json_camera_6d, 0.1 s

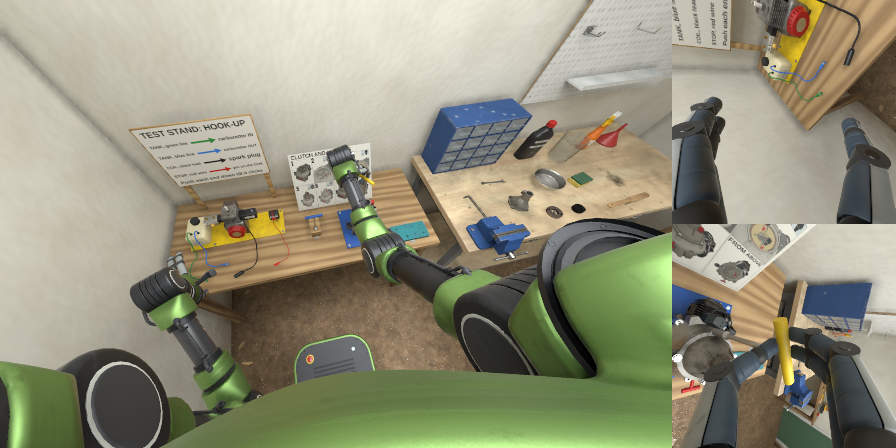R 116 -195 939, 59 -17 79, 42 -77 -48, 7, tips 0 -13 144, 12 11 146, -12 12 146. L -458 162 706, -47 -17 87, 39 84 38, 126, tips 0 75 145, 12 -74 147, -12 -74 147. Base. Head -12 58. Camera 1834, 0 -53 -85
{"right": {"position": [0.116, -0.195, 0.939], "rotation": [-0.686, -0.616, 0.387, 0.420, -0.770, -0.480], "gripper": 0.007, "thumb": [0.000, -0.013, 0.144], "index": [0.012, 0.011, 0.146], "middle": [-0.012, 0.012, 0.146]}, "left": {"position": [-0.458, 0.162, 0.706], "rotation": [0.793, -0.517, 0.322, 0.393, 0.838, 0.379], "gripper": 0.126, "thumb": [0.000, 0.075, 0.145], "index": [0.012, -0.074, 0.147], "middle": [-0.012, -0.074, 0.147]}, "base": [0.000, 0.000, 0.000], "head": [-0.208, 1.014]}

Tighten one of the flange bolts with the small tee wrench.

{"right": {"position": [0.119, -0.197, 0.940], "rotation": [-0.306, -0.810, 0.501, 0.550, -0.580, -0.601], "gripper": 0.000, "thumb": [0.000, 0.011, 0.130], "index": [0.012, -0.009, 0.136], "middle": [-0.012, -0.011, 0.136]}, "left": {"position": [-0.458, 0.162, 0.706], "rotation": [0.793, -0.517, 0.321, 0.393, 0.838, 0.379], "gripper": 0.126, "thumb": [0.000, 0.075, 0.145], "index": [0.012, -0.074, 0.147], "middle": [-0.012, -0.074, 0.147]}, "base": [0.000, 0.000, 0.000], "head": [-0.208, 1.014]}
